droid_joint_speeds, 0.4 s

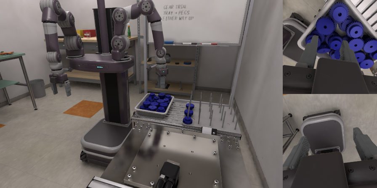R joints -17 21 36 115 0 9 17, 332 -106 131, 0 0 -100, 0 -100 0, 94. L joints 100 6 56 107 0 9 21, 13 453 128, -1 3 -100, 86 51 1, 48. Torso joints 579. Base. Camera 1087 691 524, -87 -31 -39, -33 94 -2

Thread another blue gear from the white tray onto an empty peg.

[0.00, -0.02, -0.01, 0.01, 0.00, 0.02, 0.00, 0.00, 0.27, -0.27, 0.13, 0.37, 0.06, -0.19, -0.22, 0.52, -0.007, 0.000, 0.000, 0.000]
